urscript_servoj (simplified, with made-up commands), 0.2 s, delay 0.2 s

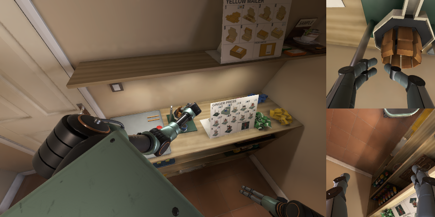R joints -8 10 120 9 -96 -85, 420 -270 1036, 25 0 -97, 0 100 0, 126, tips 0 -75 146, 12 74 147, -12 74 147. L joints 31 -3 58 -37 -56 -26, 703 316 1027, 54 45 -71, -73 66 -14, 14, tips 0 16 145, 12 -15 147, -12 -15 147. Torso joints 945. Base. Head 41 48. Camera 113 52 1705, 50 44 -74, 66 -75 0
right: servoj([-0.1451, 0.1724, 2.0905, 0.1609, -1.6804, -1.4835])
right: rq_move(0)
right: set_thumb([0.000, -0.075, 0.146])
right: set_index([0.012, 0.074, 0.147])
right: set_middle([-0.012, 0.074, 0.147])
left: servoj([0.5342, -0.0528, 1.0042, -0.6425, -0.9827, -0.4533])
left: rq_move(227)
left: set_thumb([0.000, 0.016, 0.145])
left: set_index([0.012, -0.015, 0.147])
left: set_middle([-0.012, -0.015, 0.147])
set_torso([0.945])
set_base([0.000, 0.000, 0.0000])
set_head([0.7234, 0.8362])

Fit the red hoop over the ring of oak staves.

left: servoj([0.4704, -0.0519, 1.2341, -0.5852, -1.1427, -0.5618])
left: set_thumb([0.000, 0.015, 0.145])
left: set_index([0.012, -0.015, 0.146])
set_head([0.7212, 0.8366])
